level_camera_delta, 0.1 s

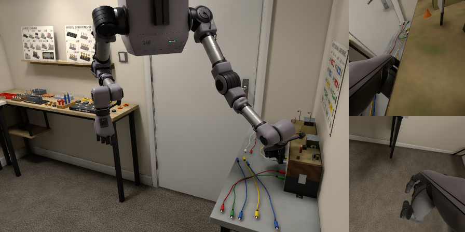R -321 509 1043, -23 87 43, 35 49 -80, 10, tips 15 29 108, 22 64 109, 5 44 74, -11 40 66, -27 38 60. L 463 613 984, 20 97 -11, 11 -13 -98, 0, tips 12 -40 108, 21 -53 111, 5 -45 63, -12 -43 56, -28 -40 51. Base. Camera 646, -1 35 94, 100 3 0

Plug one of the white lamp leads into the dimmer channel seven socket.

R502500499500500500501t500500500i500500500m500500500r500500500l500500500 L507495495499501499500t504493497i499512492m500500500r500500500l500500500 B500500500
